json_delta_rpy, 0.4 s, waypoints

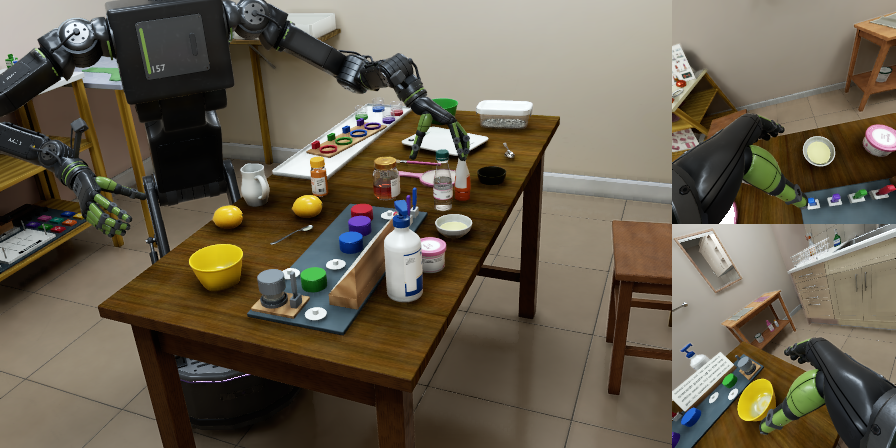R 524 -178 936, 30 82 -49, 94 -34 0, 96, tips 15 -12 123, 21 106 124, 4 106 125, -13 107 122, -28 104 102. L 539 513 916, 30 -20 -93, -52 -85 1, 96, tips 15 11 124, 21 -103 125, 4 -104 125, -13 -105 122, -28 -103 103. Base. Camera 1904 -155 1514, -86 25 -45, 32 94 -9

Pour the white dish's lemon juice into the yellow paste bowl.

{"right": {"position": {"x": -58.3, "y": -23.2, "z": -11.7}, "rotation": {"roll": 6.9, "pitch": -2.2, "yaw": -2.4}, "thumb": {"thumb_x": -0.1, "thumb_y": 0.1, "thumb_z": 0.0}}, "left": {"position": {"x": 51.2, "y": -4.3, "z": -42.0}, "rotation": {"roll": -0.8, "pitch": -2.1, "yaw": 6.0}, "thumb": {"thumb_x": 0.1, "thumb_y": 0.1, "thumb_z": 0.2}, "index": {"index_x": 0.0, "index_y": -2.1, "index_z": -0.4}, "middle": {"middle_x": 0.0, "middle_y": 0.2, "middle_z": 0.0}, "ring": {"ring_x": -0.1, "ring_y": 0.0, "ring_z": 0.0}, "little": {"little_x": 0.0, "little_y": -0.2, "little_z": 0.3}}, "base": {"forward": 0.2, "left": 0.0, "turn_left": 0.0}}
